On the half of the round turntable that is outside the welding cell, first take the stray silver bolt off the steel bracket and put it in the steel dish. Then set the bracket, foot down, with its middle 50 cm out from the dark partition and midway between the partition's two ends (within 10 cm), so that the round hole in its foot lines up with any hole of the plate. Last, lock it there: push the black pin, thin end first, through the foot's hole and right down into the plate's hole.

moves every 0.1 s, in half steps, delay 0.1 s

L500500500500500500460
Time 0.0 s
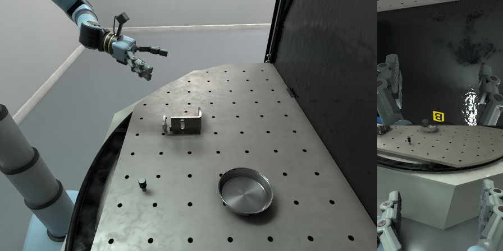C540 R342597269591534525529491405104e247558318 L474577418591530473530493595104e386557504

L502498500500498506460
L506494500500496514460
L510490500502494524460
L514490502504492534460
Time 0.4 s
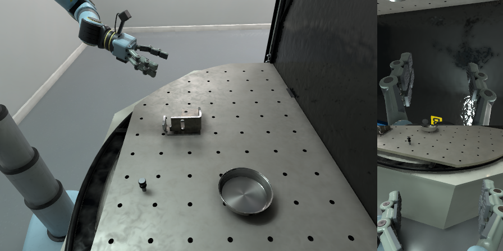C540 R342597269591534525529491405104e247558318 L475576418590537475528495596070e389556504

L518486504504488546467
L520482510504486556500
L520478518504484560500
L522478526506482562500
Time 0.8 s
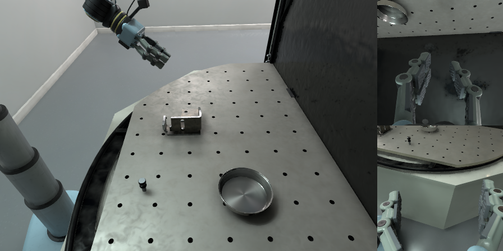C540 R342597269591534525529491405104e247558318 L479573419573566484521501598030e410543504

L520476532506482562500
L518474538504484562500
L516476540504486556500
L514478538504488548500
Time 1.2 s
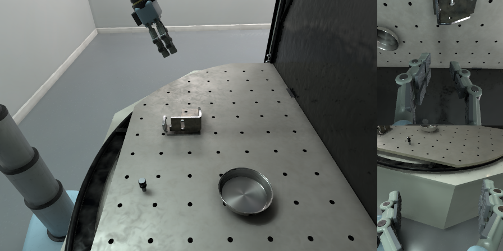C540 R342597269591534525529491405104e247558318 L483568426538592494507503600030e427525501

L510484528502490536500
L508490520502492524500
L504496512502496514500
L500498506
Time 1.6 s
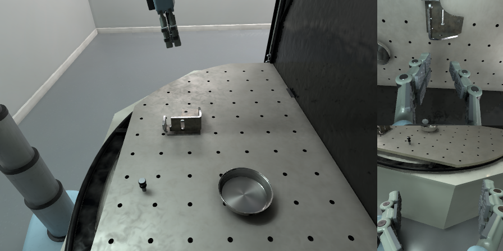C540 R342597269591534525529491405104e247558318 L485566432515599498500503600030e431526496

hold
hold
L500500500
R500502500 L500502500
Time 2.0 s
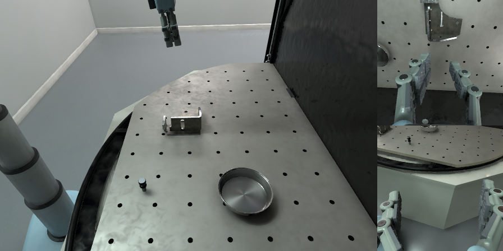C540 R342597269591534525529491405104e247558318 L485565432514599498500502600030e431526495

R500508500e500510500 L500510500e500508502
R500518500e498520500 L500520500e500518502
R500528500e498530500 L500528500e500530500
R500538500e500538500 L500536500e500536500
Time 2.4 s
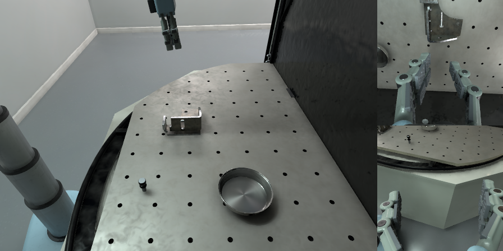C540 R342600269591534525529491405104e247560318 L485569432514599498500502600030e431529495

R500546500e502544502 L500546500e498542502
R498550500e504546502 L500550500e498544502
R498548500e502544502 L500548500e498544500
R500542500e500542500 L500542500e500540500
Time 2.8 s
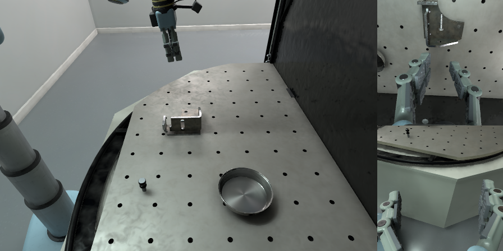C540 R342610269591534525529491405104e247569318 L485579432514599498500502600030e431538495

R500540500e500540500 L500540500e500540502
R500536500e498540500 L500538500e500538502
R500538502e498540500 L498538500e500538502
R500542502e500542500 L498540500e500540502
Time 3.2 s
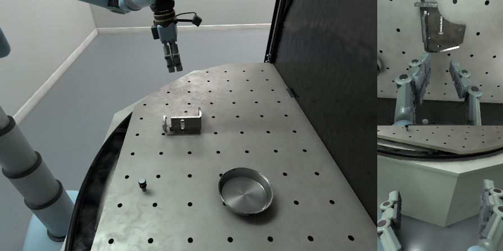C540 R342619269591534525529491405104e248578318 L485588432514599498500502600030e431546495

R498542500e500542500 L500540500e500540500
R498538500e498540498 L500538500e500538500
R500540500e500540500 L500540500e500538502
R500540500e500540500 L500540500e500538502
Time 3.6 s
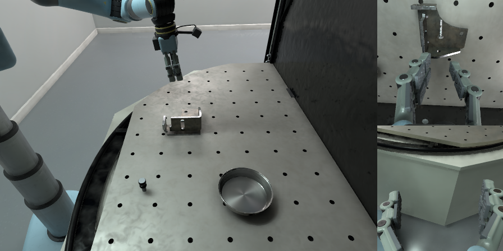C540 R342628269591534525529491405104e247586318 L485596432514599498500502600030e431555495

R500538500e498540500 L500538500e500538502
R500538500e498540498 L500538500e502538502
R500542500e500542500 L500542500e500538502
R500542500e500540500 L500542500e500538502
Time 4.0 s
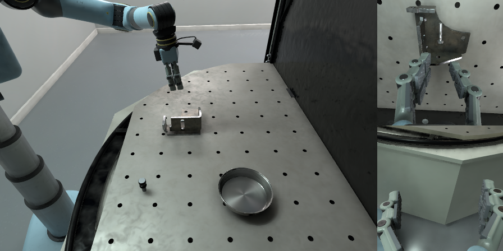C540 R342636269591534525529491405104e247595318 L485605432514599498500502600030e431563496

R500540500e500540500 L500540500e500536502
R498538500e498538498 L500538500e502534502
R498538500e498538498 L498538500e502534502
R500538500e498538500 L498538500e502534504
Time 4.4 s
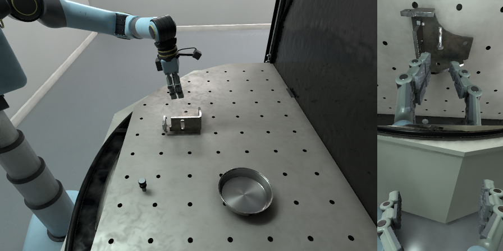C540 R342645269591534525529491405104e247604318 L485614432514599498500502600030e431571496

R500540500e498540500 L500540500e502534504
R500540500e498540498 L500540500e502534504
R500534502e494538498 L500534500e504530504
R500524502e492532496 L500524502e504524504
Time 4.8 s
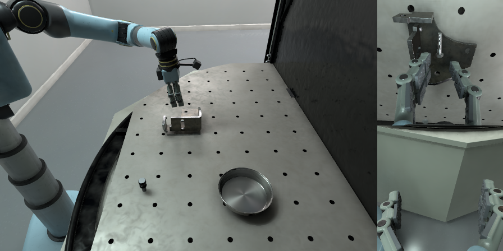C540 R342654269591534525529491405104e247613318 L485623432514599498500502600030e431579497

R500516500e494520498 L500516500e504514504
L500506500
hold
hold
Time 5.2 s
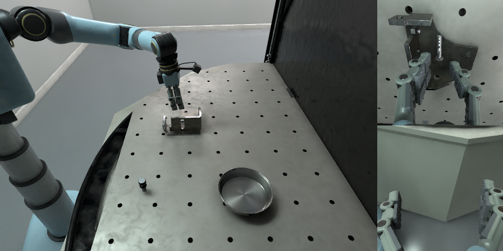C540 R342656269591534525529491405104e246617317 L485625432514599498500502600030e432583497

hold
hold
L500518500500496500492
L502538498
L504556498498496500500
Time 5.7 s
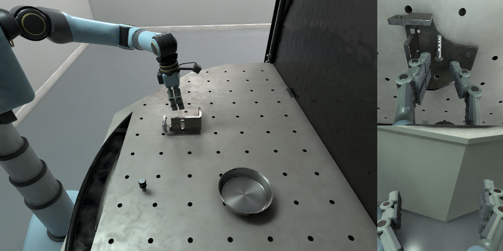C540 R342657269591534525529491405104e246617317 L485627432514599498499502600030e432584497

L506562498
L504554500
L504540500
L502528500
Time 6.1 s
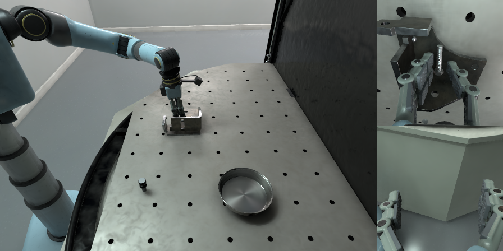C540 R342657269591534525529491405104e246617317 L486639432514599497497503600022e429593494

L500522500
hold
L500504500
hold
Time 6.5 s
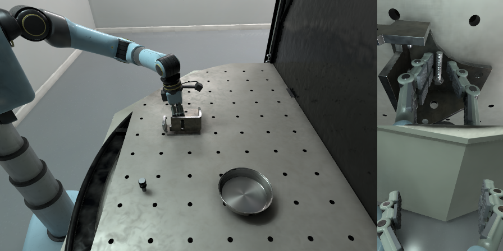C540 R342657269591534525529491405104e246617317 L487644432514599498497503600022e427596493

L500500500500500500478
hold
hold
hold
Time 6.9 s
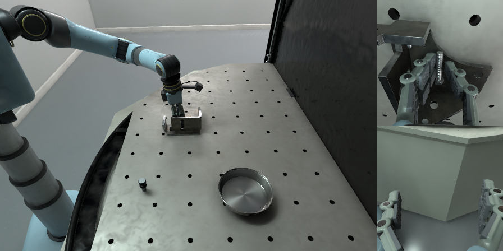C540 R342657269591534525529491405104e246617317 L487644432514599498497503600010e427596493

hold
hold
hold
hold
L498472500
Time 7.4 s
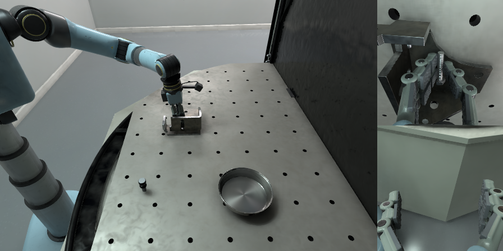C540 R342657269591534525529491405104e246617317 L487644432514599498497503600009e427596493

L496442498
L500418490498496500500
L506414478494490500500
L520436460488480500500
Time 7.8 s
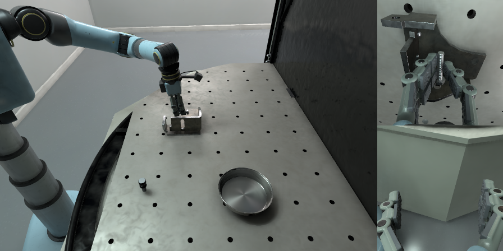C540 R342657269591534525529491405104e246617317 L487631430515599497495504600009e430590494

L532468442482472498500
L538492430480468498500
L538502428480466498500
L538504430480466496500
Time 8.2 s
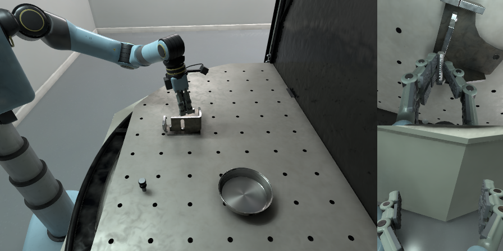C540 R342657269591534525529491405104e246617317 L493625418516598487475517595009e434597481

L538504430480468496500
L538504430480468496500
L538504428478466496500
L538502430478466496500
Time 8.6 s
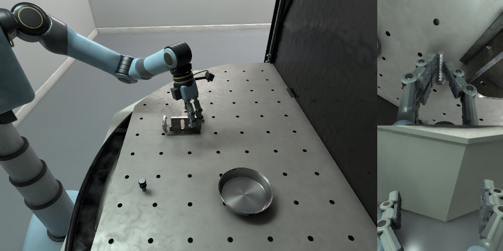C540 R342657269591534525529491405104e246617318 L502626403522595478453530583009e435604464

L538502430480468498500
L540504430480468498500
L540504430480466496500
L538502432478466496500
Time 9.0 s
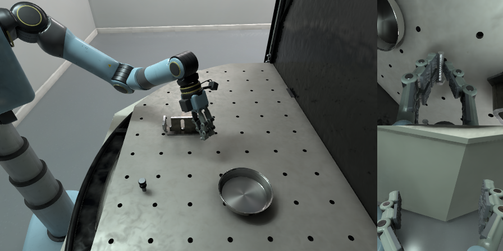C540 R342657269591534525529491405104e246617318 L510626388529591471435541564009e435606450

L538502432478466496500
L540502430480466496500
L540502430480468496500
L538502432480468496500
